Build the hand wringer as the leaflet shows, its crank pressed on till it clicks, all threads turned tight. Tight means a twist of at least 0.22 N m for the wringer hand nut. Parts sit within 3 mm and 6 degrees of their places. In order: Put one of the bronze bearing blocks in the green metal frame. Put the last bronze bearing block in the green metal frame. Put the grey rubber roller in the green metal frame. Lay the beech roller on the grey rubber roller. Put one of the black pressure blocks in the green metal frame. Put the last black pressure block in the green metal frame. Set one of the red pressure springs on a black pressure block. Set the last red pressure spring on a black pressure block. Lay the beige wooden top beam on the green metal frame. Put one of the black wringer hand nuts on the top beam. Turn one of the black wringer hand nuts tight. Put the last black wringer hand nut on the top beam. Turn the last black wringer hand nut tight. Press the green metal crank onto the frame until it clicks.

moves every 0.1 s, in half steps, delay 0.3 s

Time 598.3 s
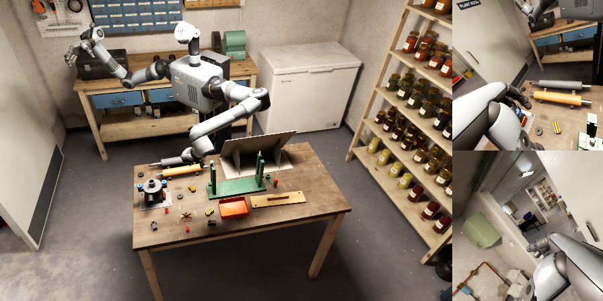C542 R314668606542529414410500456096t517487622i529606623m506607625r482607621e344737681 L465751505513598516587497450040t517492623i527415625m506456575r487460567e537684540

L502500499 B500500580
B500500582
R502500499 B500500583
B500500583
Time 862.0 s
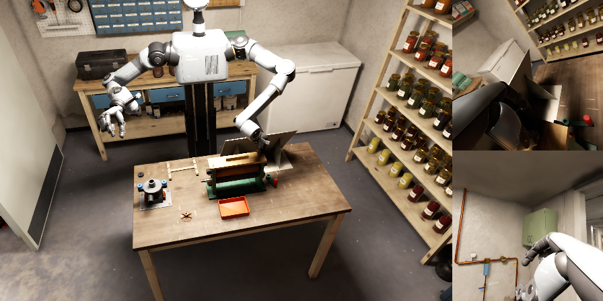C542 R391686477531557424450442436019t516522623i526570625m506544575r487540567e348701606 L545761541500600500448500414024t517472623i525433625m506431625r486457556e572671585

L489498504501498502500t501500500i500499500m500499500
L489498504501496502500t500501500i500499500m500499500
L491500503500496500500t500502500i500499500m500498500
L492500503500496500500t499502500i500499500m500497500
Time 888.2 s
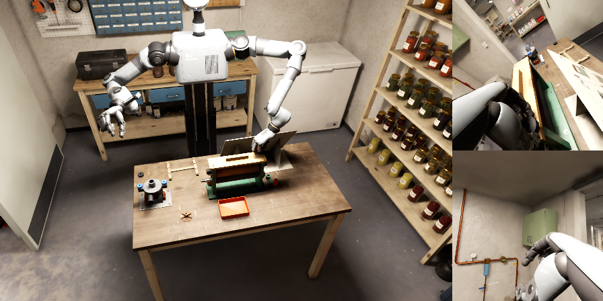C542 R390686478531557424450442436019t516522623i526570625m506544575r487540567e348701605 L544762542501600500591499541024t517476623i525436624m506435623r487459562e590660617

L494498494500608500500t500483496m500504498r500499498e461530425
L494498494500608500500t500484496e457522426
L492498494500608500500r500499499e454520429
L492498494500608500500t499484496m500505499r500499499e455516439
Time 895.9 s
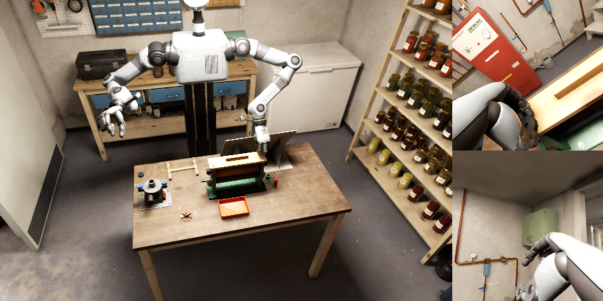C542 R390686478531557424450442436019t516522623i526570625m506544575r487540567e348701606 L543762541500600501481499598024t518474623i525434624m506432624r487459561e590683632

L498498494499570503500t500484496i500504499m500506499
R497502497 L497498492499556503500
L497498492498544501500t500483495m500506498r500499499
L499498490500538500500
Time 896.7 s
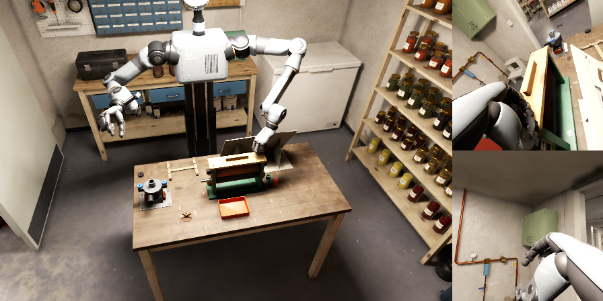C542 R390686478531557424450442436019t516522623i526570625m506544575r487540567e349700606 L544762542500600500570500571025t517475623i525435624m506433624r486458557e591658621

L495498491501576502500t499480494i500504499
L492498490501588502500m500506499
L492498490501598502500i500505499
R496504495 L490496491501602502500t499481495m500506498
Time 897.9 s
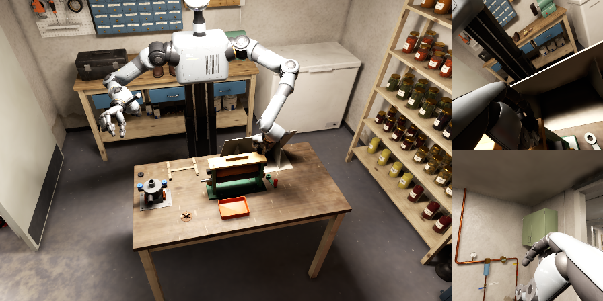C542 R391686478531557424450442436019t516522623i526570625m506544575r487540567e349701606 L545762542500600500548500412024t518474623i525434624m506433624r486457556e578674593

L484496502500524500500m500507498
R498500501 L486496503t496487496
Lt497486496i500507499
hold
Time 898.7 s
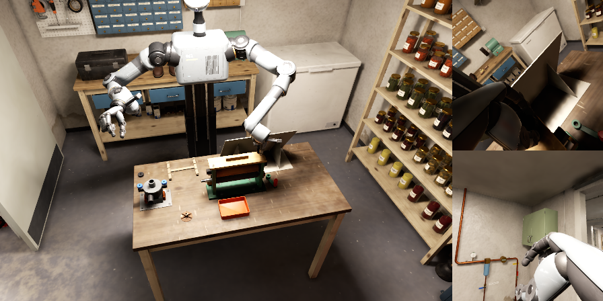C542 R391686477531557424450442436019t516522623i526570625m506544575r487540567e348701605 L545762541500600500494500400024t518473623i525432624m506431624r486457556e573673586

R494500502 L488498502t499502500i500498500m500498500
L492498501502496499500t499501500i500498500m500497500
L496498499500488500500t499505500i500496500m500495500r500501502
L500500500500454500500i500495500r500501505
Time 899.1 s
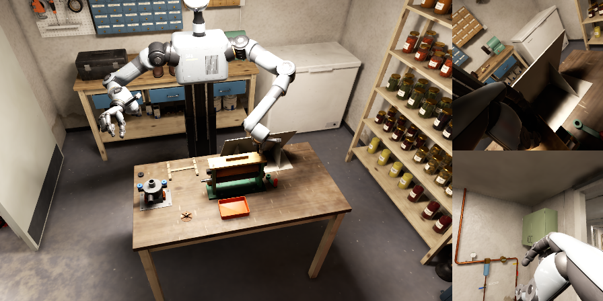C542 R391686477531557424450442436019t516522623i526570625m506544575r487540567e348701605 L544762541500600499496499400029t519476624i526430625m506431624r486457556e572673586

L503500501500420500500i500495500r500503506
L503500501500402500500t499502500i500498500r500502506e528498532
L502500499500398500500i500501500r500501505
L500500500501398502500r500500504
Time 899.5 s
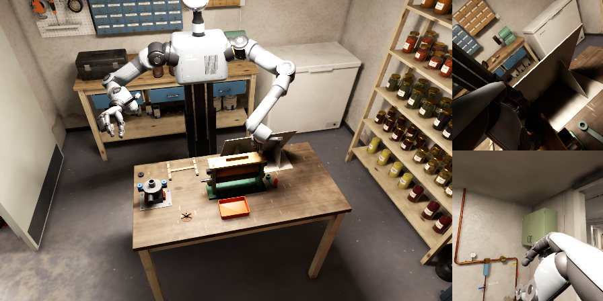C542 R390687477531557424450442436019t516522623i526570625m506544575r487540567e348701606 L543762541501600500519500402038t518480624i526425625m506426624r487458559e573674587

L500498500499398503500e542484559
L500498500498398501500
L501500502500400500500
L501500502500398500500e532468567
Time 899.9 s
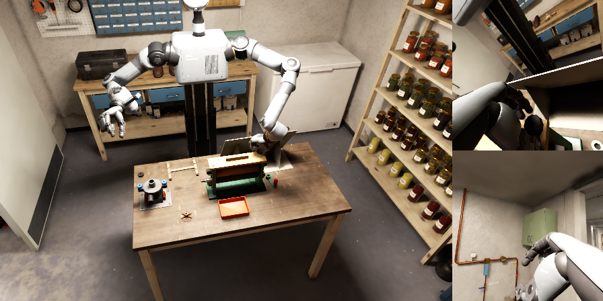C542 R391687477531557424450442436019t516522623i526570625m506544575r487540567e349701606 L543762541500600500581500441040t517481624i526425625m506425624r487460566e580673596

R498500501 L500500500498402501500
L500500500498416501500
Re500500500 L499500503500430500500e510466535
L498500501500436500500e505460520
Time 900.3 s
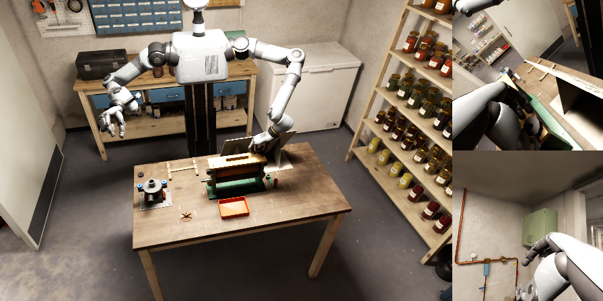C542 R391686477531557424450442436019t516522623i526570625m506544575r487540567e348701605 L543762541501600501599499512040t516482624i526425625m506425624r487460566e588667610

L499500498498444501500
L500500500498454501500
L497500503498462501500
L497500503498464501500t501499500
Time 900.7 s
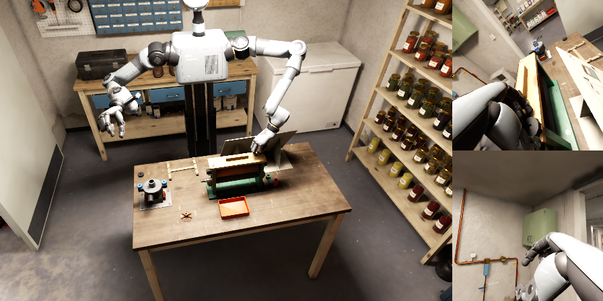C542 R390686477531557424450442436019t516522623i526570625m506544575r487540567e348701605 L543762541501600501580499560040t516482624i526425625m506425624r487460566e590660618

L499500503500462500500
L501500502500452500500t501498500
R500500500 L502500499499436498500t500499500
L502500499497424499500e498568543
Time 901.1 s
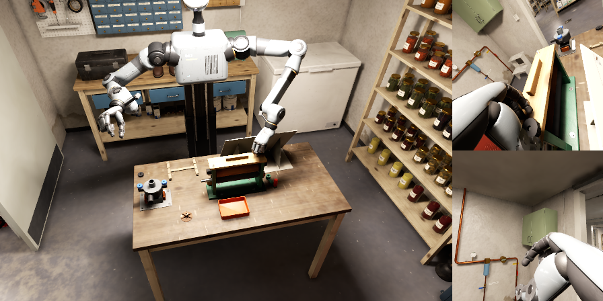C542 R390686477531557424450442436019t516522623i526570625m506544575r487540567e348701606 L543762541500600500559500581041t516482624i526425625m506425624r487460566e591661623

L502498499497412499500
L502500499498408501500
L499498498498436501500
L499500498499474498500
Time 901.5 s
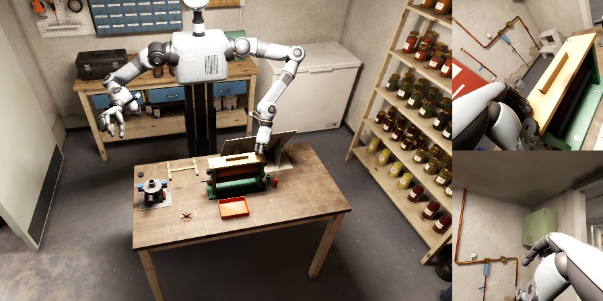C542 R390687477531557424450442436019t516522623i526570625m506544575r487540567e348701606 L543762541500600501514499599040t517481624i526425625m506425624r487460566e592672632

hold
R502500499
hold
L499500503
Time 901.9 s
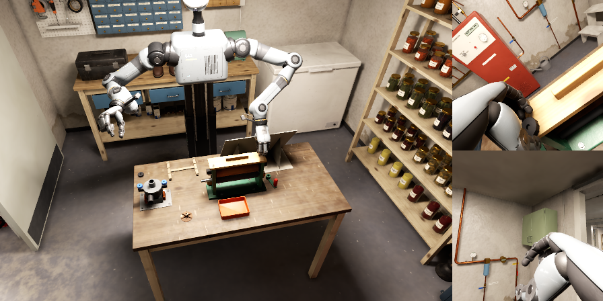C542 R390687477531557424450442436019t516522623i526570625m506544575r487540567e348701606 L543762541500600500477500597039t517481624i526425625m506425624r487460566e590682633

Lt500495500i500505500m500504500
L498500501500502500500
L500500500500504500500t500495500i500505500m500504500
L502500499500506500500t500496500i500505500m500504500
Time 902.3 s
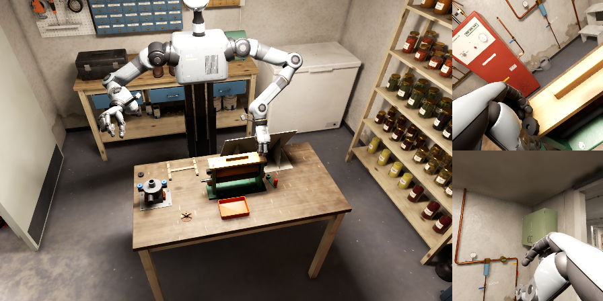C542 R391686477531557424450442436019t516522623i526570625m506544575r487540567e348701605 L543762541500600500477500597039t517481624i526425625m506425624r487460566e590682633

L500500500500506500500t500501500i500505500m500504500
L500500500500506500500t500501500i500505500m500504500
R498500501 Li500505500m500504500
L500500500500504500500i500505500m500499500
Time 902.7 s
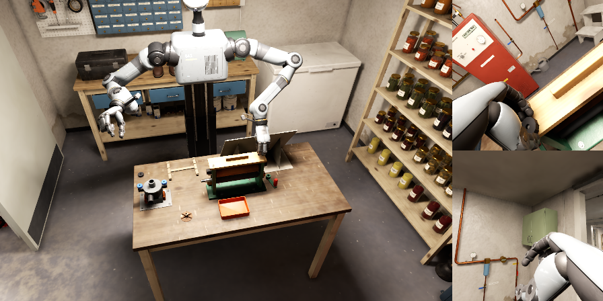C542 R390686477531557424450442436019t516522623i526570625m506544575r487540567e348701605 L543762541500600500480500598029t517477624i525432625m506431624r487460566e590682633

L500500500500506500500i500503500
R503498501 Lt501482496i499507498m500507498r500500499
L501500502500524500500t503467489i499514494m500515494r500500497
L501502502501566502500t502473492i499512496m500512496
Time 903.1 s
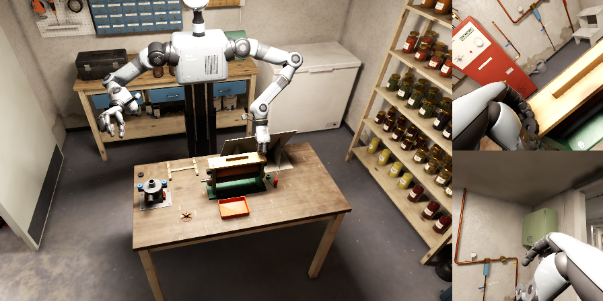C542 R390687477531557424450442436019t516522623i526570625m506544575r487540567e348701606 L543762541500600500484500599027t517479624i525437625m506433624r487460566e590681633

L502500499501578502500t502474491i499512495m500512495r500500497
L503498497500546500500t503469489i499514495m500514495r500500497
Lt503465486i499517493m500516493
Lt504461483i498519492m500518492r500500497
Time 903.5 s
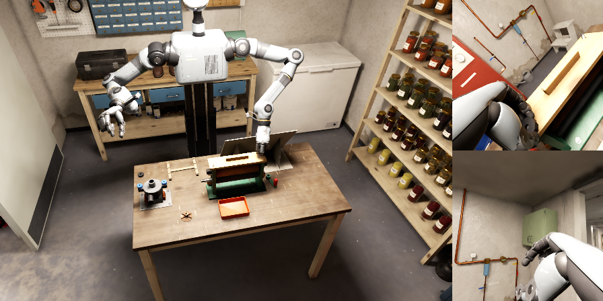C542 R390686478531557424450442436019t516522623i526570625m506544575r487540567e348701605 L543762541500600500514500599022t517475623i525438624m506434624r487460563e591677634

R499502498 L501500496t504457480i498521491m500519491r500500497
L501500496500510500500t505456478i498522490m500521490
L501500496500530500500r500499498
R499500498 L501500496500546500500t505456478
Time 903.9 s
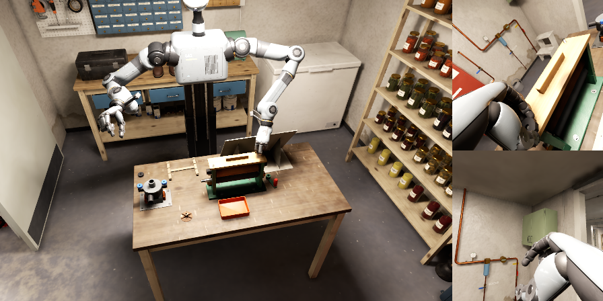C542 R390686478531557424450442436019t516522623i526570625m506544575r487540567e348701605 L543762541500600500526499596021t518475623i525438624m506435624r487460560e592673633

L500500494500554500500
L500500494501548502500r500499499
Re500500500 L501498491498528501500e495466468
hold
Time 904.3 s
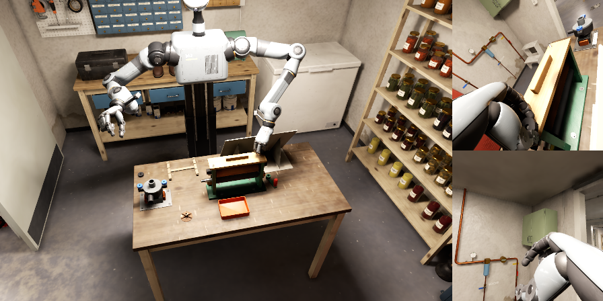C542 R390686478531557424450442436019t516522623i526570625m506544575r487540567e348701606 L543762542500600500548499587021t518474623i525438624m506435624r487459558e592669630

L499498492500502500500
hold
hold
L501500491500516500500
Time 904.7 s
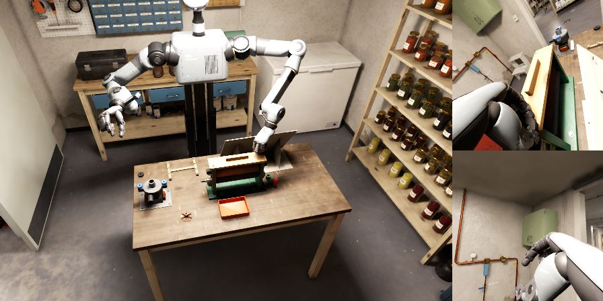C542 R390686478531557424450442436019t516522623i526570625m506544575r487540567e348701606 L543762542500600500563500578021t518474623i525438624m506435624r487458557e592662624

L501500491500534500500e493478468
L501500491500542500500e494496470
L499500490500542500500t502456478i498522491m500520490r500499499e497516484
R504502494 L499500492498542501500e499526492
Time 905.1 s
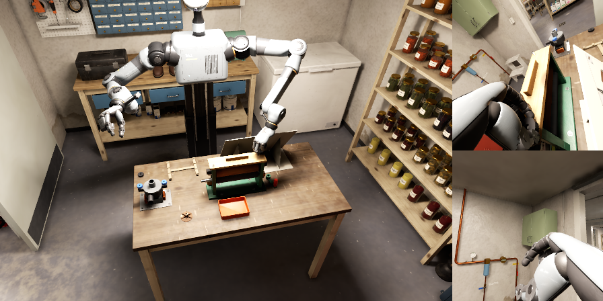C542 R390686478531557424450442436019t516522623i526570625m506544575r487540567e348701606 L543762542500600501568499573021t519474623i525438624m506435624r487458557e591660623

L497498492499532503500e499526496
L497498491501516502500
R499504496 L497498491500506500500
hold
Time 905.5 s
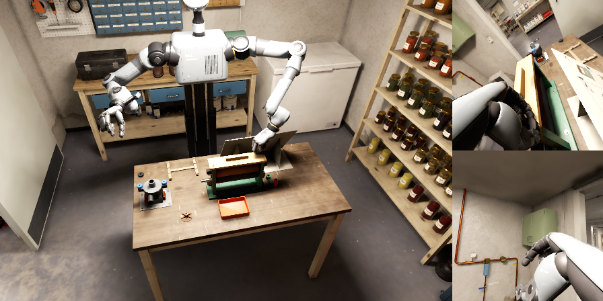C542 R390686478531557424450442436019t516522623i526570625m506544575r487540567e348701605 L543762542500600500586500550021t520474623i525438624m506436624r486457556e591662619

R497502497 Lt499456478m500519491
L497500491498520501500
R499502496 L497498491498546501500
L495498491498546501500
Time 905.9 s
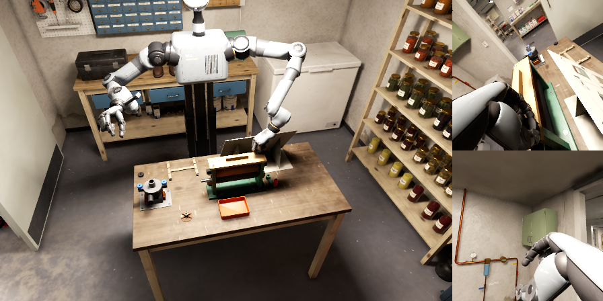C542 R391686478531557424450442436019t516522623i526570625m506544575r487540567e349701605 L543762542500600501588499547021t520474623i525438624m506436624r486457556e590663619

L494498489
L494498489500508500500
hold
R497502497
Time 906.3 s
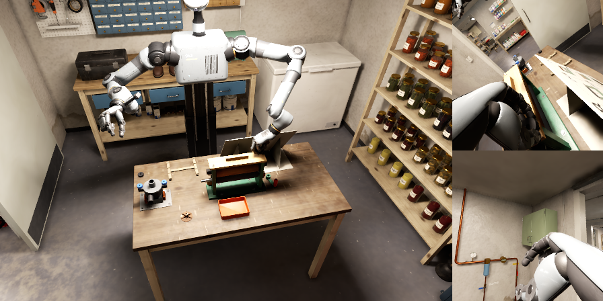C542 R391686478531557424450442436019t516522623i526570625m506544575r487540567e348701606 L544762542500600500597500526021t520474623i525438624m506436624r486457556e590666616

L494498489498520501500t498456478
L494498489498546501500
L494498489501546502500
L493498487501526502500
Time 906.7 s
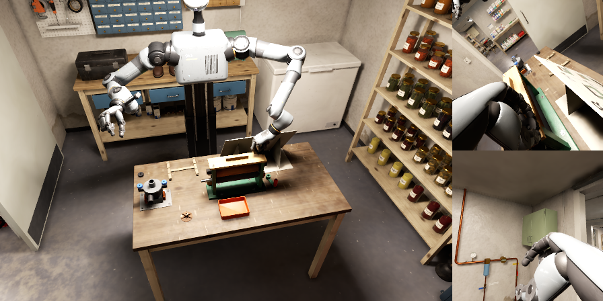C542 R390686478531557424450442436019t516522623i526570625m506544575r487540567e349701606 L544762542500600500597499524021t520474623i525438624m506436624r486457556e590667616

hold
L492498490t495456478i498523490
Lt496458480i498522491m500518491
L493498492t496478493i499511496m500509496
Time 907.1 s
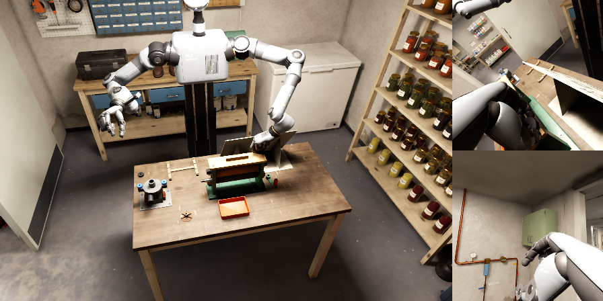C542 R391686478531557424450442436019t516522623i526570625m506544575r487540567e348701606 L544762542500600501600500501021t521474623i525437625m506436624r486457556e588670612

L494498496t501500500i500499500m500501500
L495484498t500501500m500499500
L495464498t499501500i500498500m500498500e503476503
R500500500 L497448499t499500499i500498500m500497500
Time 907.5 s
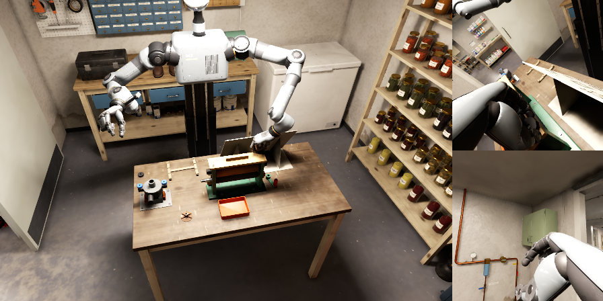C542 R390686478531557424450442436019t516522623i526570625m506544575r487540567e348701606 L544762542500600500600500501022t522475623i525437625m506436624r486457556e588670612

L499446503t498503500i501494500m500495500r500501502
L501460502t497507500i501490500m500490500r500502506
L500482500t496507500i501489500m500490500r500503507
Lm500493501r500502506
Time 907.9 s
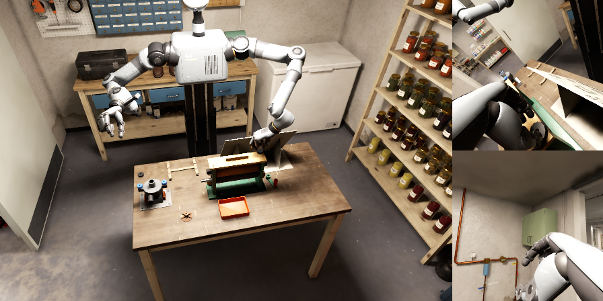C542 R390687477531557424450442436019t516522623i526570625m506544575r487540567e348701606 L543754542500600500600500500026t522477623i525434625m506434624r486457556e589666613

Lt498502500r500500505
hold
Rt500499501i500503501m500500501
Rt500491502i501512502m500501513 Lr500500501
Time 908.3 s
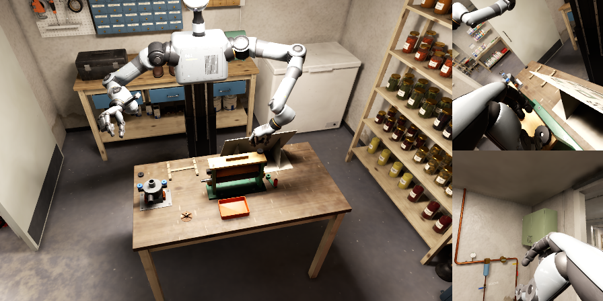C542 R390686477531557424450442436019t516522623i526570625m506544575r487540567e348701606 L543750542500600500600500500044t518484623i526423625m506423624r487460563e589663614

Rt500479501i502524501m500517536
Rt500471499i503527499m500541546 Lr500500501
Rt501474497i502523496m500553534
Rm500543514
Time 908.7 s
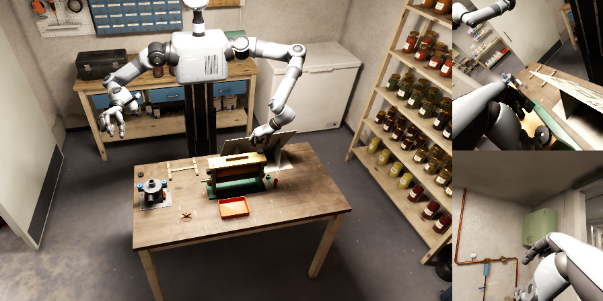C542 R390686477531557424450442436027t516517625i526578627m506544583r487540567e349701605 L543750542500600500600500500045t517484623i526423625m506423625r487460566e589663614

Rm500527502
Rm500514499
Ri500501500m500507500
hold
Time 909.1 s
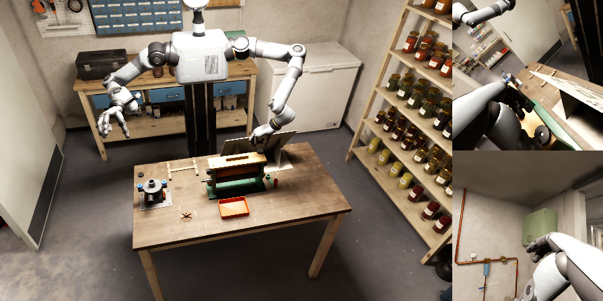C542 R390686477531557424450442436096t517489622i529605624m506597625r487540567e349701605 L543751542500600500600500500045t517484623i526423625m506423625r487460567e589663614

hold
hold
hold
hold
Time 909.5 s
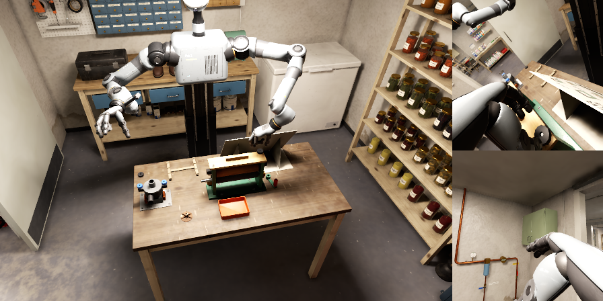C542 R390686477531557424450442436096t517487622i529606623m506607625r487540567e348701605 L543750542500600500600500500045t517484623i526423625m506423625r487460567e589663614

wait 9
R496542525509508501500t500508502i500498501m500497500e500504523 L495500479500478494500
R494582549519514500500t500514502i499492502m500492500e501512546 L489500455502456487500
R490598563523516500500t499516501i499489501m500488500e505516556 L486496448500448487500
R488598562523518500500t499512500i499488500m500489500e508514552 L490490446496446489500
R490600561523518500500t500509500i499490500m500489500e511514549 L494484447494446494500
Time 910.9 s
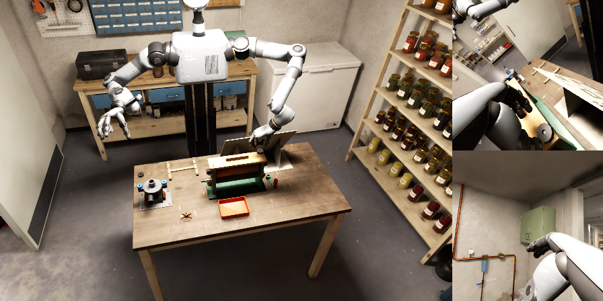C542 R390693481528561426448445435096t517491623i529605624m506606625r487540567e348701607 L543751539503600501599497511045t517484623i526423625m506423625r487460567e589663614

R493600558523516500500t500506500i499489500m500488500e511514545 L499478449491444499500
R495600557524516502500t500507500i499489500m500488500e512512540 L507474453491444503500
R493598558524516502500t500506500i500501500m500501500e513512536 L512466456487446507500
R491598560523518500500t500510500i500501500m500501500r500500497e514512535 L516462461484448510500
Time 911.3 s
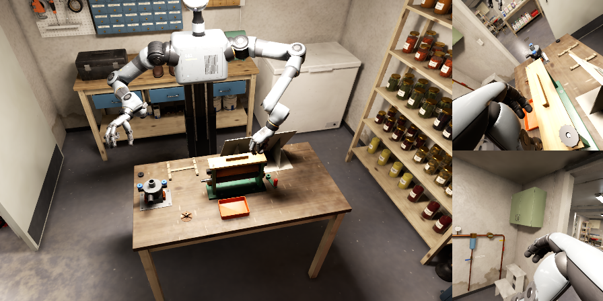C542 R387714495519573434439456434067t517507624i528590625m506591625r487540567e350705619 L541748527509600501587492548045t517484623i526423625m506423625r487460567e588661611

R489600559525518500500t500498500i500500499m500499500r500499500e515512531 L519460464483448512500
R489600559525516500500t500500499i500495500m500494500r500500499e516512528 L525456468484450514500
R491600558524516502500t500497500i500499500m500498500r500500502e517514526 L528454471483450517500
R491598558524518502500i500499501e518516521 L536452475481450519500
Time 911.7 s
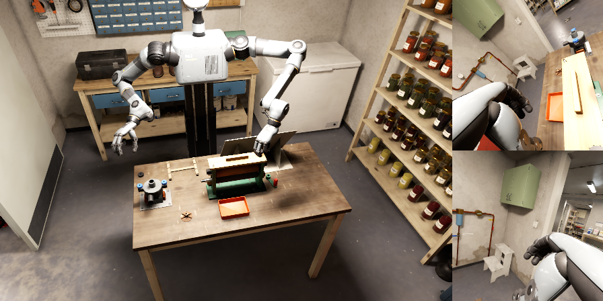C542 R385736508511583446431467436054t517516624i527586625m506587625r487540565e353708628 L544741518504600495562502579045t517484623i526423625m506423625r487460567e589658614

R490598556523518500500t500499500i500498500m500499500r500500501e519516519 L541450479479452520500
R490600556523516500500e520516516 L546448486478454521500
R491600558523516500500e524518513 L552446490478454521500
R489600559523518500500e525520510 L556444495476454521500
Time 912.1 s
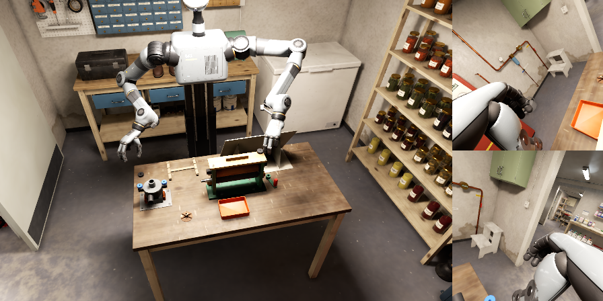C542 R382757521504592460423477440054t517513624i527583625m506584625r487540567e357711633 L550731512495598482528519594045t517484623i526423625m506423625r487460567e591659621

R488598557524518502500e525520506 L559442500474454522500
R490598556524516502500e524522502 L564442507474456522500
R490600556523516500500e525522500 L568440512472456523500
R488602557523518500500e527524497 L570438520469458521500
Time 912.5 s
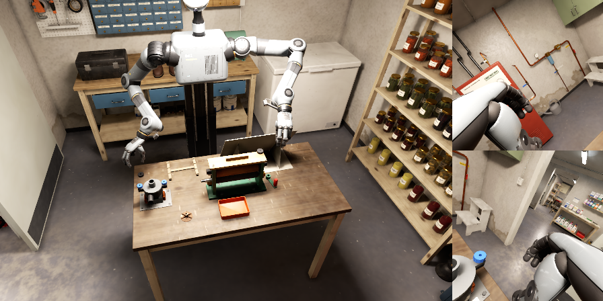C542 R380780534499597477416487447053t517512623i527581625m506582625r487540567e362715637 L561719509490592463492536593045t517484623i526423625m506423625r487460567e592663632

R489592555523516500500 L573436527469458521500
R495556534515510499500 L576434537467460520500e493494558
R498520511e506504500 L576432541465460521500e491508560
L579434544465460521500e490530561
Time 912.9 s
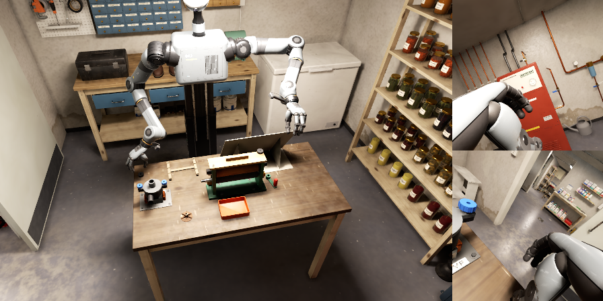C542 R377801547497600494410494456053t517512623i527581625m506582625r487540567e367719637 L575705512491581442458550576045t517484623i526423625m506423625r487460567e592663643

L577438543466462518500e489546553
L552462528478474510500e492536530
L523486511
L504498499
